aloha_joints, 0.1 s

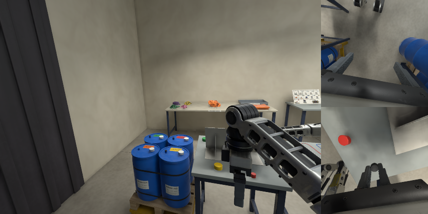R joints 71 109 -81 113 -88 79 3, 259 -512 82, 0 0 -100, 1 -100 0, 20. L joints 122 28 -87 69 -68 116 -133, 469 168 385, 0 0 -100, 0 100 0, 110. Torso joints 413. Base. Camera 494 583 712, 43 -88 -21, -90 -43 -8
[2.130, 0.484, -1.524, 1.206, -1.190, 2.019, -2.320, 1.00, 1.235, 1.905, -1.418, 1.964, -1.532, 1.379, 0.049, 0.18, 0.413, 0.000, 0.000, 0.000]

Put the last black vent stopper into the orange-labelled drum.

[2.128, 0.482, -1.525, 1.200, -1.192, 2.019, -2.324, 1.00, 1.234, 1.901, -1.418, 1.961, -1.533, 1.380, 0.050, 0.07, 0.413, 0.027, 0.000, 0.003]
